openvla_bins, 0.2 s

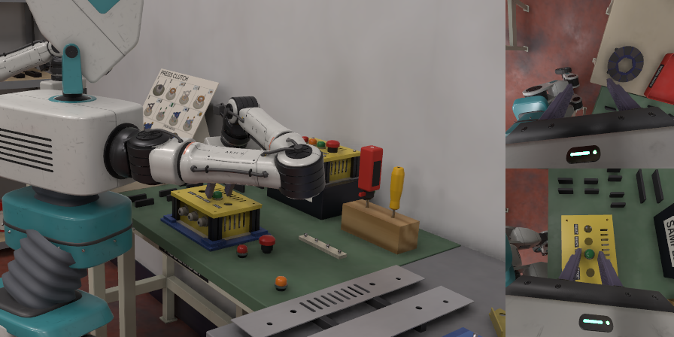R -84 56 1593, -24 71 66, 90 -9 43, 40. L -523 -83 1803, -3 96 27, 50 -22 84, 84. Base. Camera 598, 3 -96 -27

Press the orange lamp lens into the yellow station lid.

140 132 102 128 125 127 81 128 128 128 128 128 128 167 128 128 128
